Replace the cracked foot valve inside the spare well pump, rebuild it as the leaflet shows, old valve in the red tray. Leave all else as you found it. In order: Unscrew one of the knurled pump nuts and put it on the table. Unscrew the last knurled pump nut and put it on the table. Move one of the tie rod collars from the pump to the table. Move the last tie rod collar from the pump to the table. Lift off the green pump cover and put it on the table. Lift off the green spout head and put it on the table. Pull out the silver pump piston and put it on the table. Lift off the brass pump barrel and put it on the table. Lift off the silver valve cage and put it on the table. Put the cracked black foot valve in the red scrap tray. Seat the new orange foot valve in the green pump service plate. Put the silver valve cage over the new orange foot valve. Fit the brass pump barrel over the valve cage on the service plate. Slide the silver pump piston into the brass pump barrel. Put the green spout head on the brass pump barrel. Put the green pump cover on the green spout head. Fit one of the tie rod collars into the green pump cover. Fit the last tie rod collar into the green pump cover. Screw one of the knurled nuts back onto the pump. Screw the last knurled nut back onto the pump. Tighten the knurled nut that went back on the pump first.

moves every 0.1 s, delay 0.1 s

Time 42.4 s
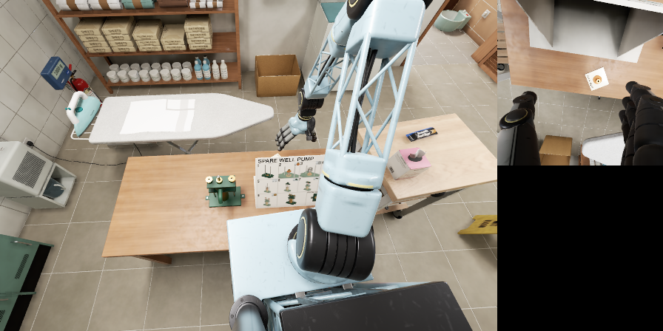C561 R559717405500600500401500486152t500408676i530590678m500590678r470590678e560542360

hold
Ri500503499r500503499
Ri500513494r500513494
Ri500520490r500520490
Ri500528483r500528483
Ri500521485r500521485
Ri500511491r500511491
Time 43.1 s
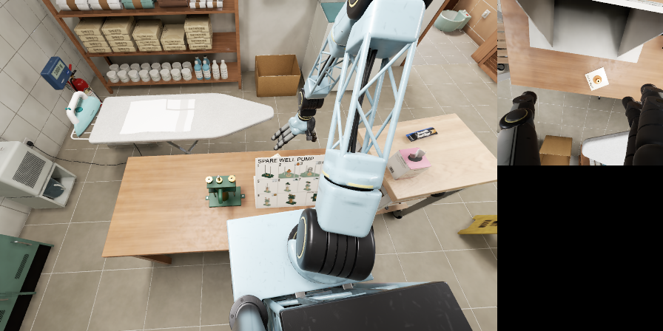C561 R559717405500600500401500486152t500407676i530619662m500590678r470619662e560542360

Ri500505496r500505496
hold
Ri500507494r500507494
R498494500t500504500m500497500
R494484500500501500500t500507500m500493500
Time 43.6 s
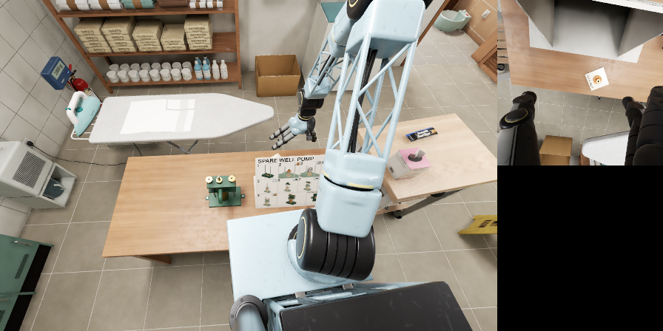C561 R559717405500600500401500486152t500408676i530623658m500589678r470623658e560541359

R486480499500506500500t500510500m500490500
R476483498500512500500t500510499m500490499
R468489498500516500500t500510499m500490499
R462493498500518500500t500508500m500490500
R460494498500519500500t500507500m500490500
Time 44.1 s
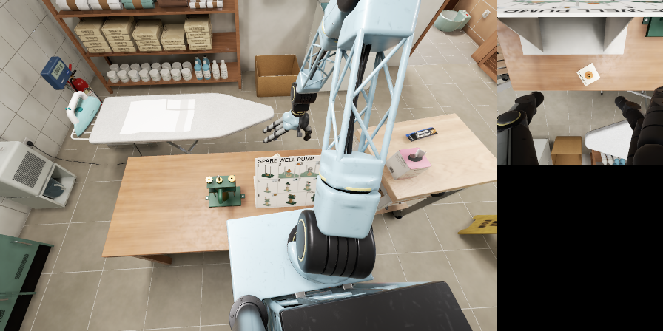C561 R546709405500600500400500507126t500423676i530625657m500573678r470625657e549535355

R459494498500520500500t500506500m500489500
R458494497500520500500t500507500m500489500
R459494497500519500500t500507500m500489500
R459494498500519500500t500508500m500489500
R459494498500519500500t500508500m500488500
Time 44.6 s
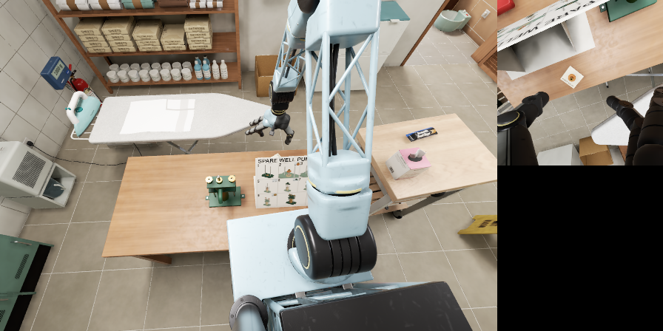C561 R525706404500600500409500542101t500432676i530625657m500556678r470625657e530533352

R459494497500519500500t500509499m500488500
R460493496500519501500t500509499m500488500
R461493494500519501500t500509500m500489500e466498487
R463494492500519500500t500509500m500489500e465498485
R463495489500519500500t500510500m500489500e467498483
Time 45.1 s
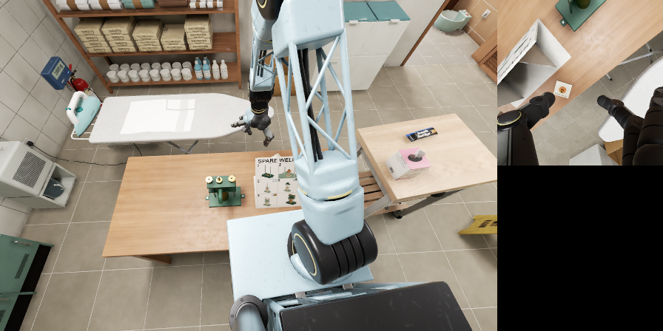C561 R504703401500600500429500570071t500444676i530625657m500539678r470625657e512532345

R465494486500519500500t500510500m500495500
R468494483500519500500t500511500m500495500
R469494480500519500500t500511500
R470494476500519500500t500512500
R472494474500519500500t500501500m500498500
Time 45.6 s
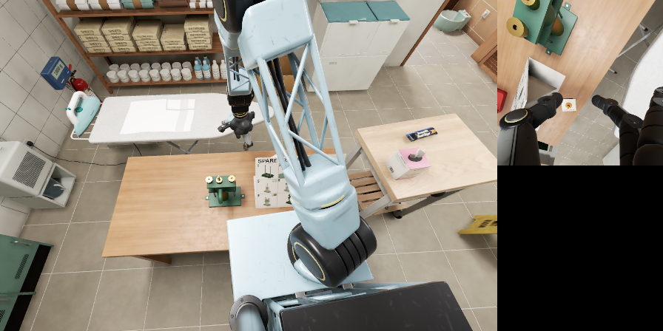C561 R488700392500600500458500591048t500459676i530625657m500531678r470625657e498530335

R473494472500519500500t500508498i500498502m500486496r500498502
R474494469500519500500t500502500i500500499m500501500r500500499
R475494468500519500500t500505500m500503501
R475494467500519501500t500501501i500501499m500505502r500501499
R476494467499519501500t500503501m500503501
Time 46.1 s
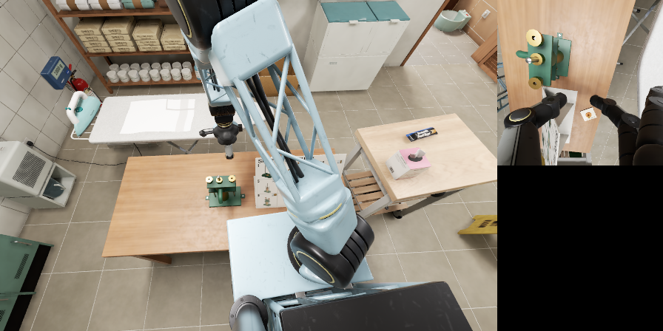C561 R474697376500600501491499600042t500465676i530621661m500530678r470621661e488527320

R476494467499519500500t500502500i500503497r500503497
R475494467500519500500i500504496r500504496
R475494467500519500500i500504496r500504496
R476494467500519500500
R476494468499519500500
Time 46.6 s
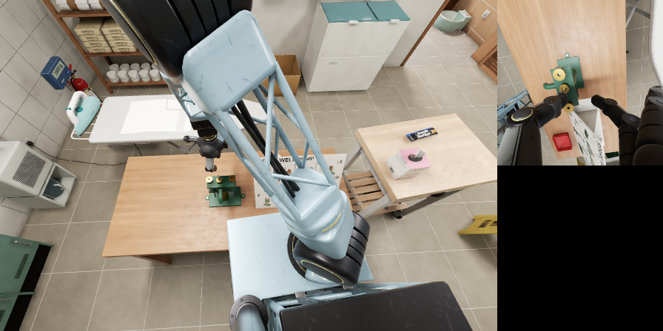C561 R462694359500600500526500597041t500466676i530621661m500531678r470621661e480524304

R479495473499516500500e487499470
R485497481500511500500
R492499489500507500500
R496499494
hold
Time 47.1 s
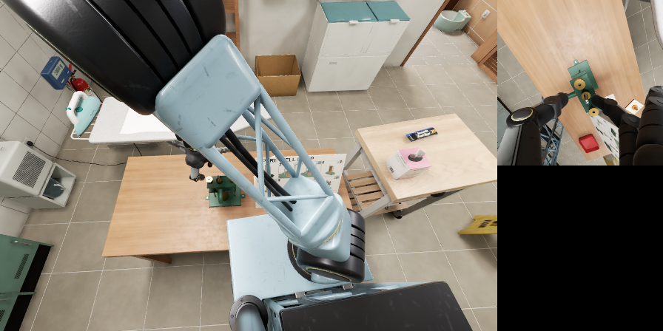C561 R454692350500600500544500590041t500466676i530621660m500531678r470621660e475524294

R499499499500501500500
R500500499
hold
hold
hold
R500500501
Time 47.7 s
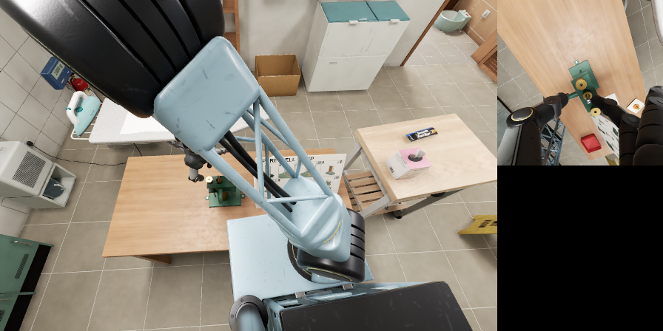C561 R454692350500600500545500590041t500466676i530621660m500531678r470621660e475524293

R500500502 B499500500
R500500503 B497500500
R500499504 B495500500
R500499505 B494500500
R499500507 B493500500
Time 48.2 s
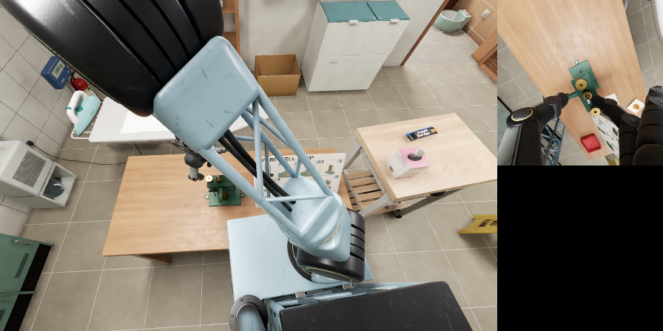C561 R454692351500600500544500590041t500466676i530621660m500531678r470621660e475524294

R499500509 B492500500
R499500510 B491500500
R499499511 B489500500
R498500512 B488500500
R498500513 B487500500
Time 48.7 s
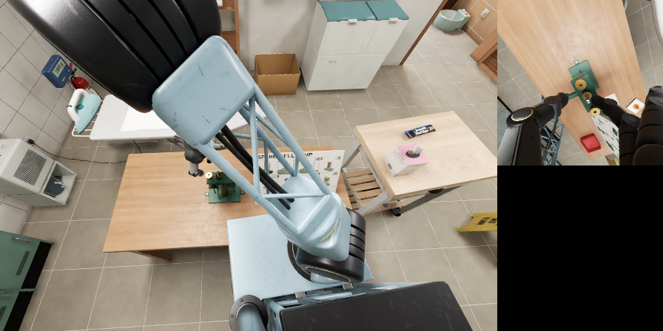C561 R453692357500600500545500590041t500466676i530621660m500531678r470621660e474526297

R498500514 B486500500
R499500515 B485500500
R498499515 B484500500
R498499516 B484500500
R498500517 B483500500
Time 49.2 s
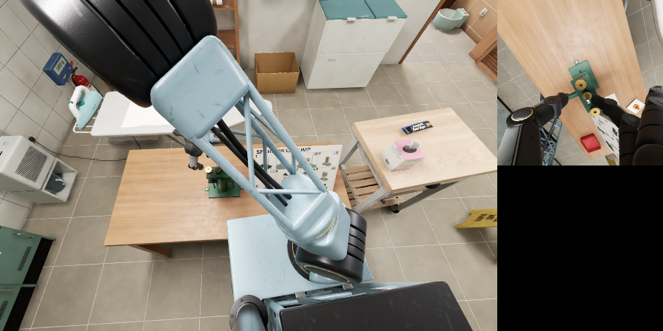C561 R452692364500600500544500590041t500466676i530621660m500531678r470621660e473528301

R498500517 B483500500
R498500517 B482500500
R497499517 B482500500
R498500518 B482500500
R498500518 B483500500
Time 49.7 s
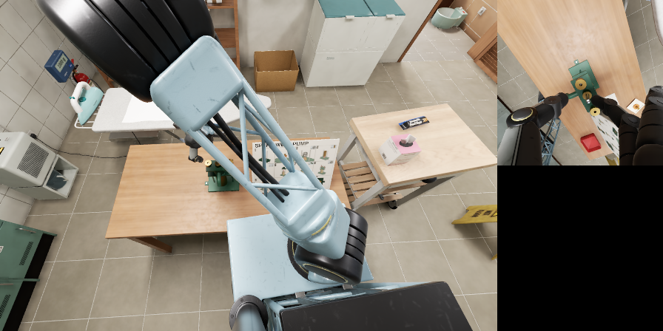C561 R451692373500600500544500590041t500466676i530621660m500531678r470621660e471531306

R498500518 B483500500
R497500517 B483500500
R498500516e495507507 B483500500
R498499516e495507506 B483500500
R498500516 B484500500
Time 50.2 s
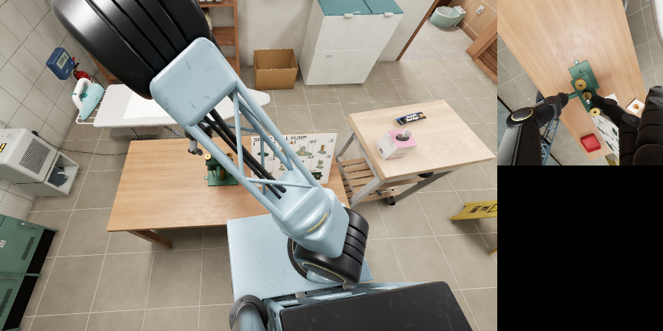C561 R450692382500600500544500590041t500466676i530621660m500531678r470621660e469534310

R498500515 B485500500
R499500514 B486500500
R498500513 B486500500
R498500511 B487500500
R499500510 B489500500
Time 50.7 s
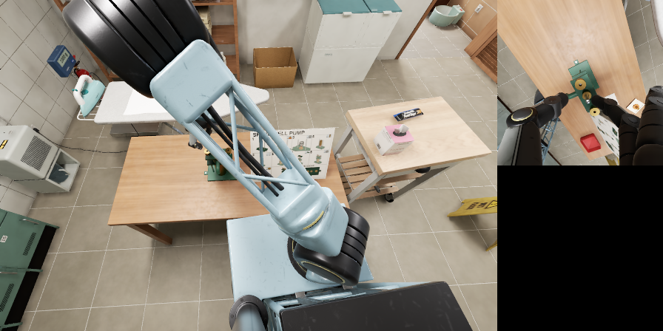C561 R449692389500600500544500590041t500466676i530621660m500531678r470621660e468537314

R499499510 B490500500
R499500509 B491500500
R499500507 B492500500
R499500506 B494500500
R500500505 B496500500
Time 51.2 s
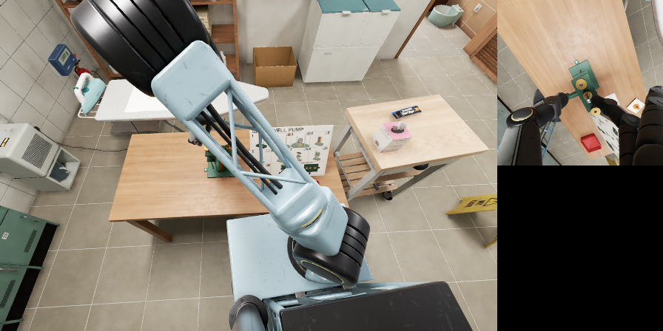C561 R448692393500600500545500590041t500466676i530621660m500531678r470621660e468539316

R500500504 B497500500
hold
hold
hold
hold
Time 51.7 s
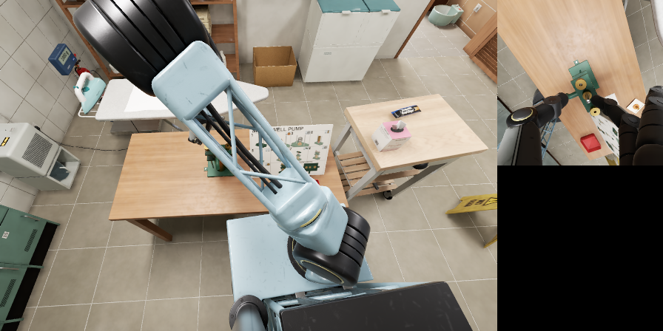C561 R448692394500600500544500590041t500466676i530621660m500531678r470621660e468539317

R501502500500503500500t500501500
R501506501500506500500
R501514501500505500500
R500522501
R500532500
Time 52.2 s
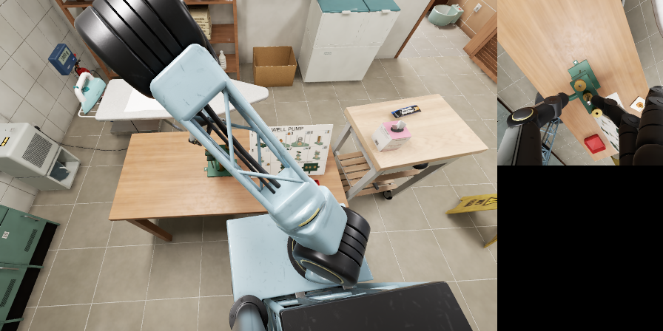C561 R448698395500600500550500587040t500467676i530621660m500531678r470621660e466542319

R501539500
R500536500
R500526500t500501500i500504496m500498500r500504496
R500513500t500505500m500494500
R501505500t500508500m500491500
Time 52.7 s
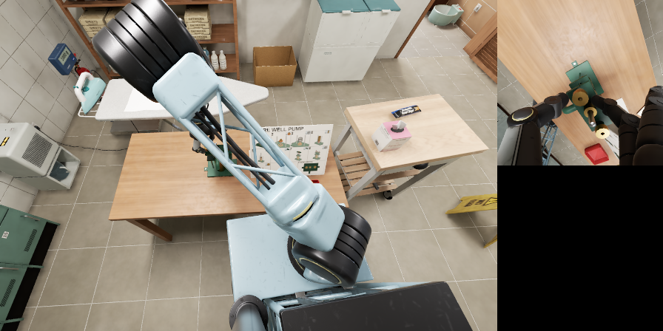C561 R448713395500600500550500587037t500468676i530621661m500529678r470621661e462551326

Rt500510500i500504496m500494500r500504496
Rt500505500m500494500
R500500499t500502499m500495498
Rt500507497i500502498m500484494r500502498
Rt500514495i500498502m500475490r500498502
Rt500516494i500495504m500473489r500495504
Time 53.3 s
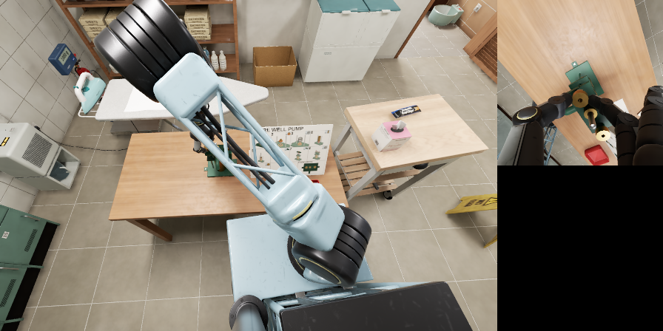C561 R448713395500600500550500587025t500474675i530619662m500523678r470619662e462551326

R500500500500490500500t500516494i500493505m500473489r500493505
R500500500500470500500i500493505r500493505
R500499500500454500500i500493505r500493505e517493514
R500500500500449500500i500493505r500493505
R500500499499448500500
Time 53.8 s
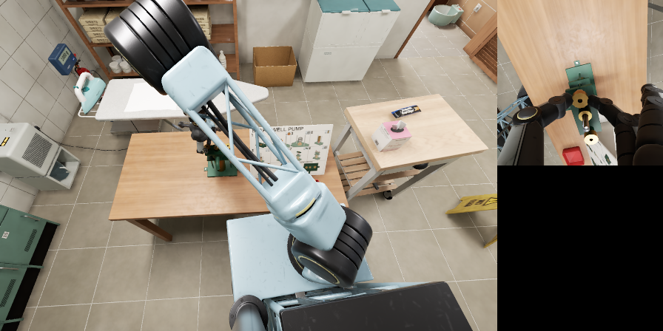C561 R448713395500600500506500600024t500475675i530609669m500522678r470609669e468549331

R500500500499448500500i500499501r500499501
R500500500499448500500
R500500499500449500500
R500500499500460500500
R500500499500480500500
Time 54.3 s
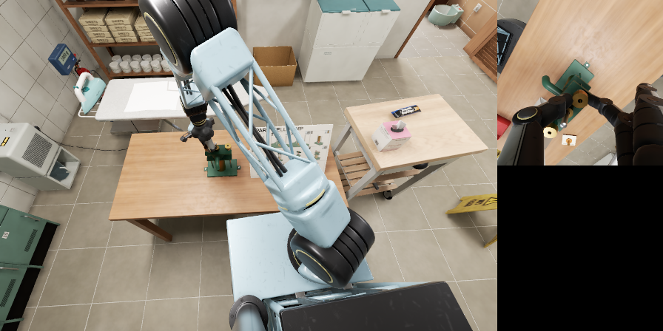C561 R448713395500600500424500565024t500475675i530606672m500522678r470606672e479546340

hold
hold
Rt500512496m500480492
R501500500499505500500t500504499i500501500m500493498r500501500
R500500500500521500500t500499500m500500501
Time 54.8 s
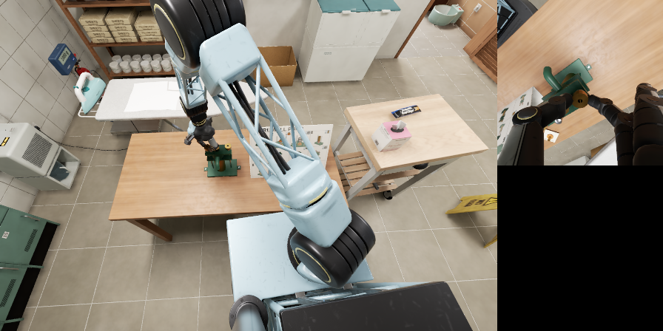C561 R448713395500600500418500558024t500475675i530606672m500523678r470606672e479546340

R500500499500539500500m500501500e481503485
R500500499500549500500t500499500i500500501r500500501
R500500500500551500500i500498502m500500499r500498502
R501500501500551500500t500497499i500499501m500501499r500499501
R501499500500551500500t500496499m500501499
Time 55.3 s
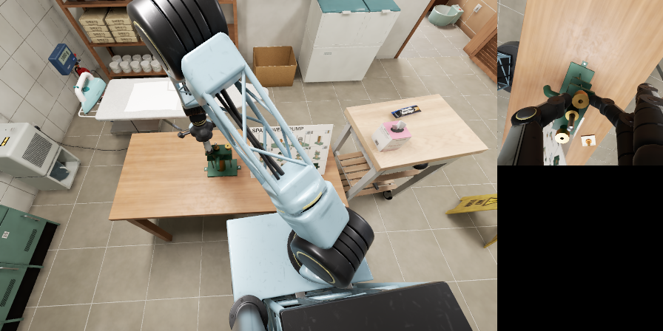C561 R448713395500600500478500598030t500473675i530604673m500526678r470604673e470548333

R500499500500551500500t500497500m500502500
R500500500500550500500t500500501i500520485m500499500r500520484e477509481
R500500500501550500500t500503501m500496500r500520484
R500500500501544500500
R500500500500510500500t500504500m500500501
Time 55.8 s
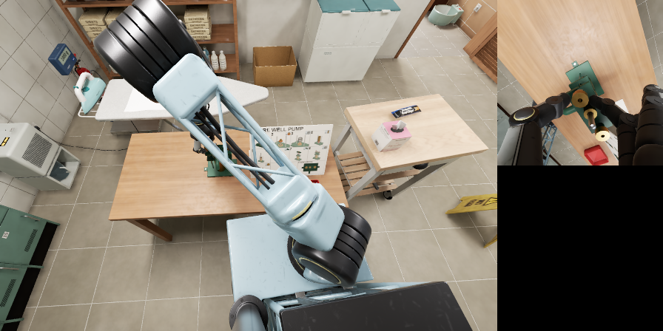C561 R448713395500600500563500577030t500472676i530621660m500525678r470617664e459553324

R500500500500473500500t500501500m500498500r500507494
R501499500500452500500t500505498i500497502m500490497r500504497
R501500500500448500500t500511496i500493506m500480492r500499500
R500500500500448500500t500516494i500493506m500474489r500494505e519493516
R500499500500449500500i500492506r500492506
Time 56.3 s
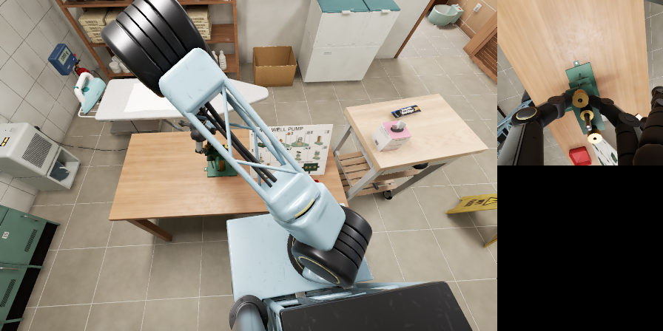C561 R448713395500600500514500599026t500474675i530620661m500524678r470620661e467549331

R500499499500449500500t500516494i500492506r500492506
R500499500500449500500t500512496i500495503m500481493r500496503
R501499500500449500500t500504499i500502499m500493498r500502498
R500499500500456500500t500499500i500506496m500501500r500505496
R500499500499490500500
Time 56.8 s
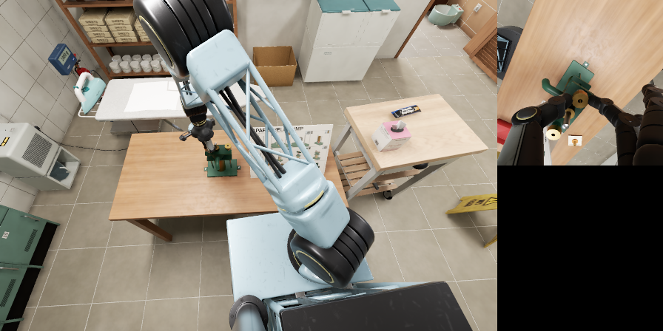C561 R448713395500600500430500571027t500474675i530615665m500524678r470614666e478546339

R500500500499528500500t500499500r500503498
R499500499500548500500t500499500m500500499
R500500499500552500500t500498500m500501500
R501499500500552500500t500498500e477506481
R501500501500551500500m500501500
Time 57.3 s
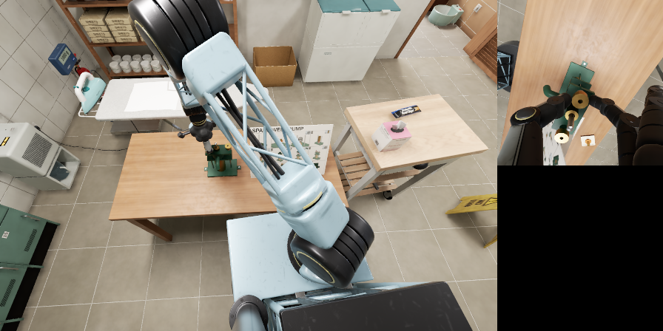C561 R448713395500600500478500598031t500472675i530618663m500526678r470618663e470548333

R500500500501550500500
R500500499500550500500t500500501i500506494m500499501r500507494
R500499500500551500500t500504501m500496501
R500500500500548500500e478511481
R500501500501530500500t500502500m500499500
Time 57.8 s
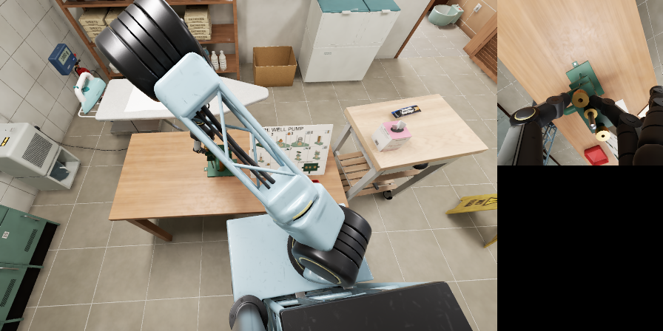C561 R448713395500600500564500577030t500472676i530623658m500525679r470624658e459553324

R500500500500511500500t500505498i500499502m500490496r500499501
Rt500511495i500496504m500480492r500495504
Rt500515494i500493506m500473489r500492506
R500499499501496500500i500492506m500477491r500493506
R500499499501480500500i500492506m500478492r500492506
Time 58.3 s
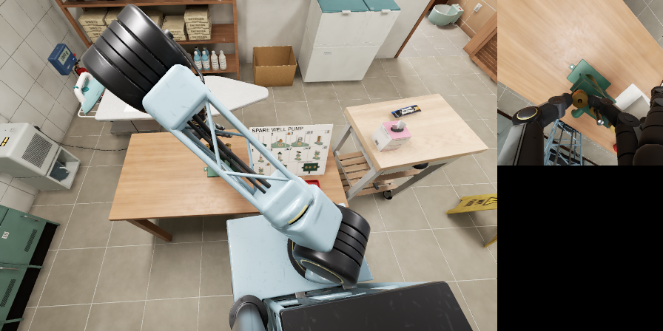C561 R448713395500600500576500564024t500475675i530619662m500523677r470618662e458553323

R500499500500461500500t500512496i500492506m500480493r500492506
R500499500499450499500i500492505r500492506
R501499500500448500500t500511496i500492505m500481493r500492505
R500499500500449500500t500511497i500492505m500482494
R501499500500449500500i500492505r500497502e520493516
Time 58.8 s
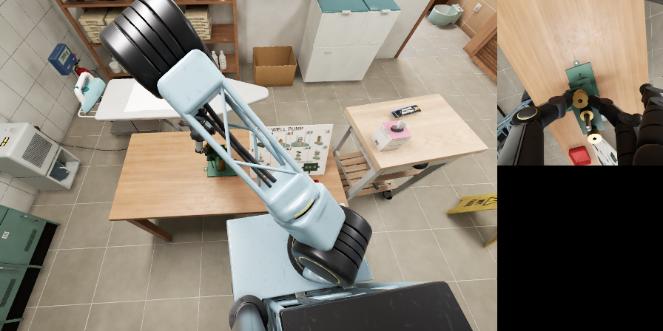C561 R448713395500600500514500599024t500475675i530607670m500523678r470607671e468549331

R500499500499449500500t500510497i500492505r500496502
R500500499499449500500t500508498i500495503m500487496
R501500500500450500500t500502499i500502499m500495498r500499500
R501499500500456500500t500499500i500505497m500500499r500503498
R500500500500490500500m500501500
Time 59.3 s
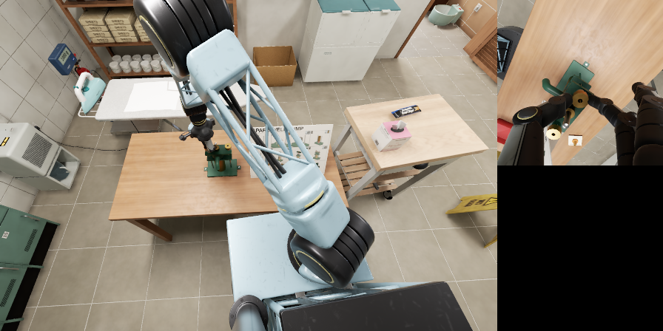C561 R448713395500600500430500572026t500475675i530601674m500524678r470603673e478546339

R500500500500527500500t500499500
R500500499500548500500t500499500
R499500499500552500500t500497500m500502500e477505482
R500500500500552500500t500496500m500503500
R501499500500551501500m500502499
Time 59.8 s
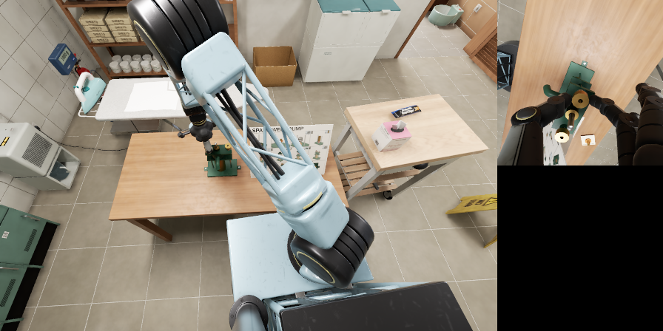C561 R448713394500600500478500598031t500472676i530604672m500527678r470605671e469548332

R500499500500551501500t500499500i500505497r500505497e478508481
R501500500500551500500t500502500i500520485m500498500r500520485
R499500500500550499500t500504500m500496500r500519486
R499500500500543500500t500504500i500514489
R501500500501510500500t500504500m500496500
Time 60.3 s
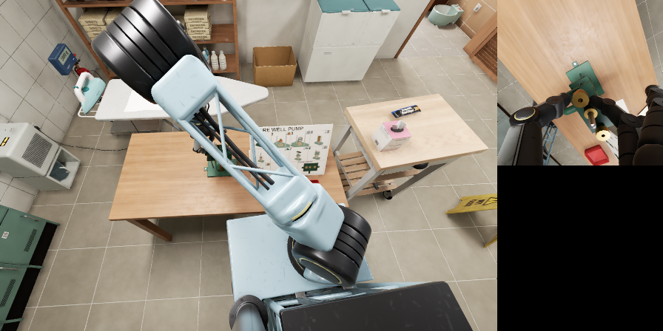C561 R448713395500600499563500577030t500472676i530621659m500526678r470623659e459553324

R501500500501473500500t500501500i500501499m500498500
R501500500500452500500t500504499i500496503m500493498r500497502
R501500500500448500500t500508497i500493506m500486495r500493506
R500500500500449500500t500510496i500492506m500484494r500493506
R500499500500449500500t500511496i500492506m500483494r500492506
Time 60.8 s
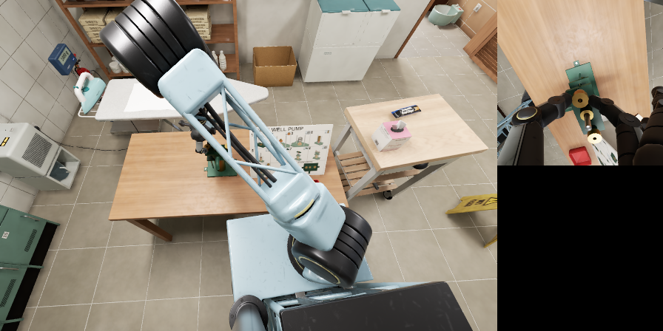C561 R448713394500600500514500599026t500474675i530620661m500523677r470621661e467549330

R500499500499449500500i500492506r500492506e518495515
R500499500500449500500t500508498i500495503m500487496r500495503
R500499500500449500500t500503499i500501499m500496499r500502499
R500499500500456500500t500499500i500505496m500501500r500506496
R500500500500490500500
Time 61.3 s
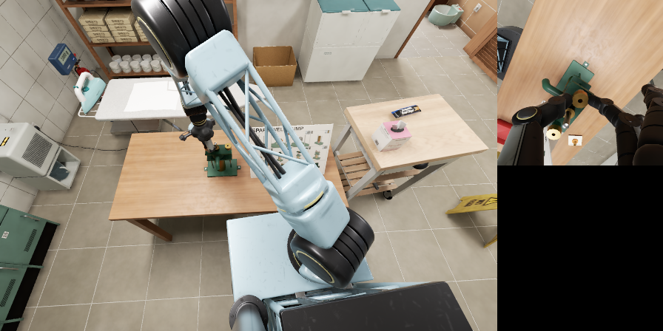C561 R448713395500600500430500571026t500474675i530612666m500524678r470615665e477546338

R500500499500527500500t500499500i500503498m500501500
R500500499500548500500m500501500
R500500500500552500500t500498500m500502500
R501500500500552500500
R500499500500551500500
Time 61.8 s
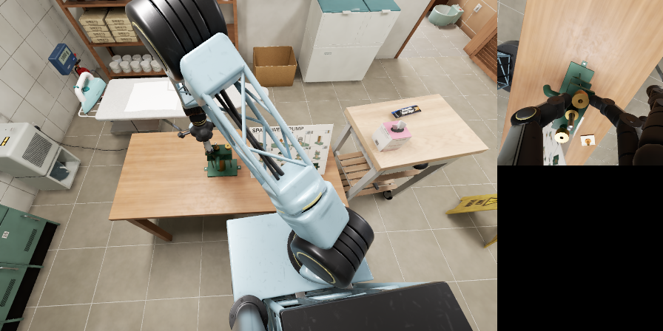C561 R448713395500600500478500597031t500472675i530617663m500527678r470619662e469548332

R500500500500551500500t500499500i500502499r500501499
R500500500500551500500t500501500i500508494m500499500r500506495e477509482
R500500500500550500500t500504500m500496500
R499499500500547500500
R500500500501530500500t500504500m500496500
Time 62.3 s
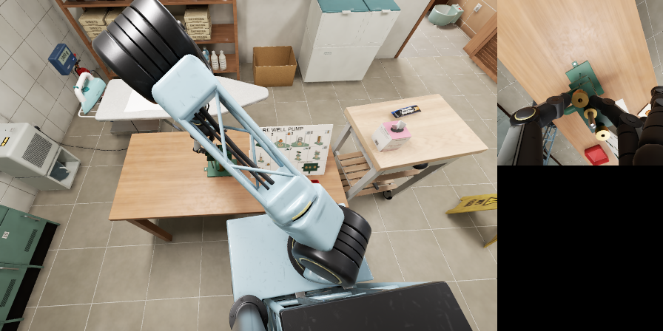C561 R448713395500600500564500577029t500473675i530624658m500525678r470622659e459553324

R500500500501512500500t500501500m500497499
Rt500504499i500495504m500490497r500499501
Rt500509497i500493506m500484494r500494505
R501500500500496500500i500492506m500484494r500491507
R501500499500479500500t500511496i500492506m500483494r500491507e507497506
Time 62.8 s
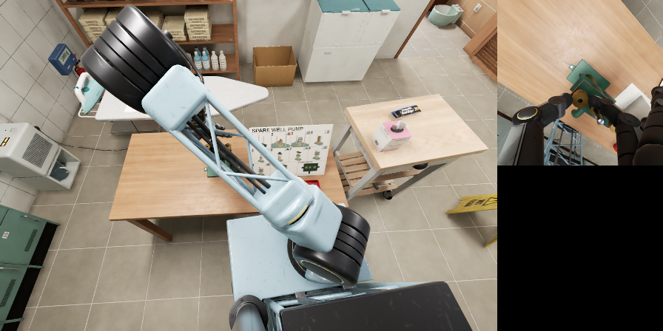C561 R448713395500600500577500564025t500475675i530619661m500523677r470620661e458553322

R501500500500460500500i500492506r500492506
R501499500500450500500i500492505r500492505
R501499500500449500500t500510497i500492505r500492505
R500500500499449500500i500492505r500493504
R500500500499449500500i500492505r500493504
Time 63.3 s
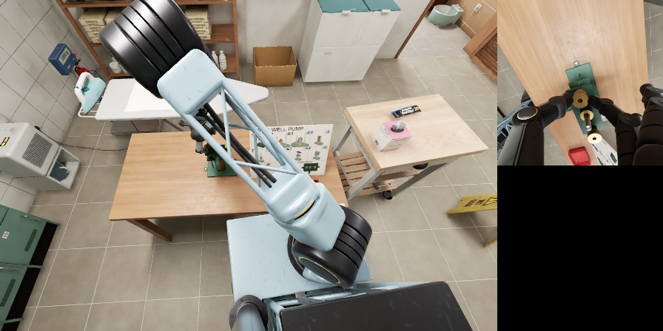C561 R448713395500600500514500599024t500476675i530607670m500523677r470607671e467549330

R501500500500449500500i500492505r500494503e519494515
R501500500500449500500t500508498i500495503m500488497
R500500500500450500500t500503499i500501499m500496499r500502499
R500500500500456500500t500499500i500505497m500500499r500504498
R500500500500490500500m500501500r500504498
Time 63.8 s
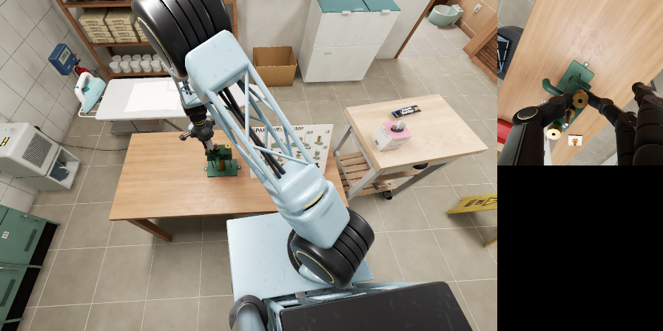C561 R448713395500600500430500572025t500475675i530600674m500524678r470602673e477546338

R500500500500527500500t500499500
R500500500500548500500t500499500m500501500
R500500500500552500500t500497500m500502500
R500500500500552500500
R500500500500551500500
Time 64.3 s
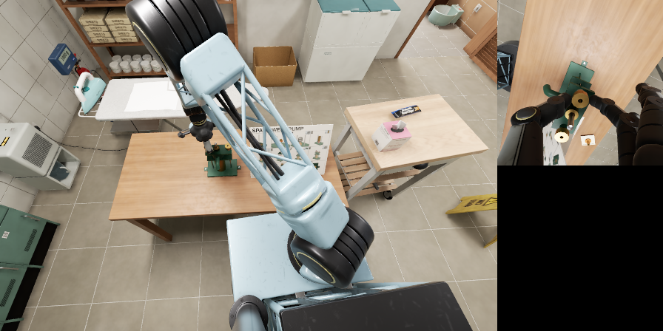C561 R448713395500600500478500598031t500472675i530604672m500527678r470604672e469548332

R500500499500550500500t500499500i500508495r500508495e477508481
R500500499500551500500t500501500i500520485m500499500r500520485
R500499500501551500500t500504500i500519486m500496500r500519486
R500500500501544500500
R500500500500510500500t500504500m500496500
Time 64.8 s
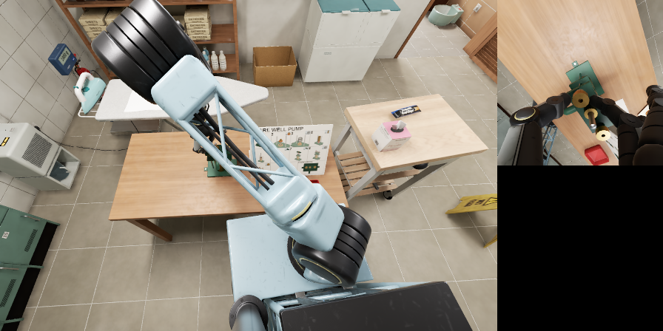C561 R448713395500600500564500577029t500473675i530622659m500525678r470623659e459553323

R500500500500472500500t500501500m500497499e510495508
R501500501500452500500t500504499i500495504m500490497r500497503
R501500500500448500500t500509497i500493506m500484495r500492506
R500500500500449500500t500510496i500493506m500484494r500491508
R500500500500449500500t500511496i500492506m500483494r500492506
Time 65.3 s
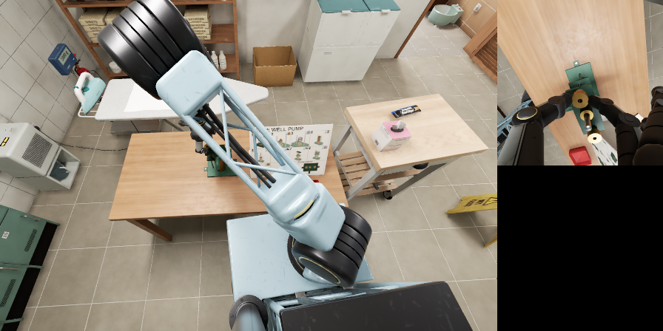C561 R448713395500600500514500599025t500475675i530620661m500523677r470619662e467549330

R501499500500449500500i500492506r500492506
R500500500499449500500t500508497i500495503m500488496r500495503e519495516
R500500500499449500500t500503499i500502499m500496499r500501499
R500500500500456500500t500499500i500506496m500501500r500505496
R501500500500490500500
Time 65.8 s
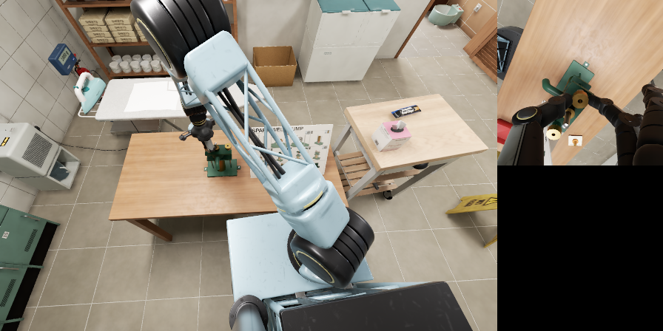C561 R448713395500600500430500571026t500474675i530614665m500523677r470613666e477546338

R500500499500527500500t500499500m500501500
R500500499500548500500t500499500
R500500499500552500500t500497500m500502500r500501500
R501499500500552500500t500497500
R500499500500551500500t500498500
